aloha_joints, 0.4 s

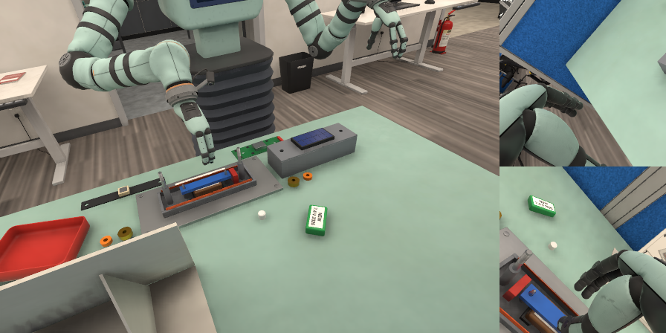R joints 32 44 -36 107 53 -90 75, 495 -215 956, -1 0 -100, 100 0 -1, 33, tips 13 16 104, 17 62 105, 4 62 105. L joints 17 17 18 128 74 -139 53, 414 328 1054, 0 0 -100, -100 0 0, 81, tips 13 10 103, 18 -89 104, 3 -90 105. Torso joints 359. Base. Camera 1010 -301 1293, -75 27 -60, 40 91 -9
[0.296, 0.297, 0.318, 2.227, 1.295, -2.431, 0.932, 1.00, 0.013, 0.010, 0.103, 0.018, -0.089, 0.104, 0.003, -0.090, 0.105, 0.551, 0.773, -0.634, 1.863, 0.932, -1.564, 1.312, 0.41, 0.013, 0.016, 0.104, 0.017, 0.062, 0.105, 0.004, 0.062, 0.105, 0.359, 0.000, 0.000, 0.000]

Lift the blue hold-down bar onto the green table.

[0.296, 0.298, 0.318, 2.227, 1.295, -2.432, 0.932, 1.00, 0.013, 0.010, 0.103, 0.018, -0.089, 0.104, 0.003, -0.090, 0.105, 0.520, 0.766, -0.649, 1.777, 0.855, -1.427, 1.233, 0.41, 0.013, 0.017, 0.104, 0.017, 0.062, 0.105, 0.004, 0.061, 0.105, 0.359, 0.000, 0.000, 0.000]
